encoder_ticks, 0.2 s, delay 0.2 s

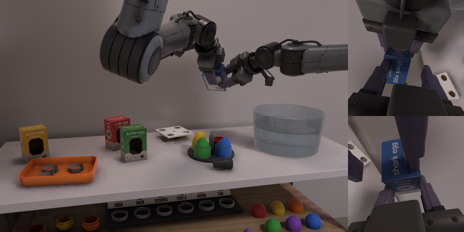R joints 2 15 -45 100 18 -30 -44, 524 -8 220, 84 34 -42, 53 -37 76, 48. L joints 1 20 -29 113 -24 -49 -60, 485 41 246, 63 -44 -64, -53 37 -77, 64. Torso joints 698. Base. Camera -522 402 371, 95 -21 -25, -21 -98 0
2076,2219,1539,3183,2249,1708,1545,48,2061,2279,1723,3333,1771,1492,1365,64,698,0,0,2048

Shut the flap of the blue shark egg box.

2074,2221,1536,3186,2249,1712,1542,44,2100,2283,1813,3283,1565,1634,1462,61,698,0,0,2048
